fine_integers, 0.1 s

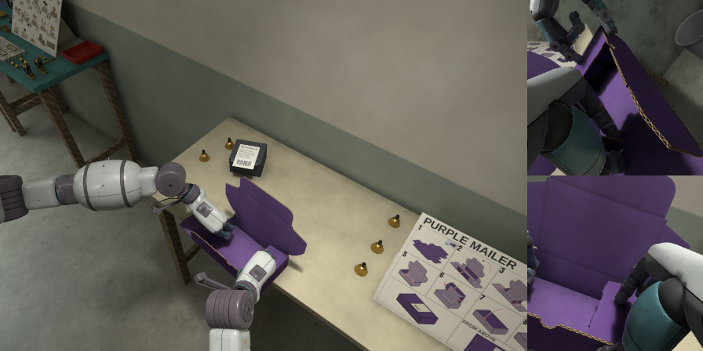R 585 -49 872, 26 26 -93, 97 -6 25, 42, tips 22 15 153, 22 101 154, 9 54 91. L 646 134 821, 39 -11 -92, 5 99 -10, 1, tips 17 -43 150, 24 -74 153, 9 -54 80. Base. Camera 224 -346 1809, 52 41 -75, 64 -76 3
58485,-4862,87164,-22055,-21454,-5829,4248,2235,1486,15348,2168,10139,15427,875,5410,9064,64607,13414,82123,340,27376,-1568,61,1685,-4319,15037,2415,-7424,15281,878,-5416,7999,0,0,0

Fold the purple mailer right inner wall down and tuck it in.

58763,-4971,86786,-22058,-21431,-5720,4109,2110,1695,15322,2192,10108,15441,877,5412,9077,64778,13587,80551,346,27535,-1486,1935,2293,-3116,15343,2282,-8617,15432,880,-5434,9110,3,8,4
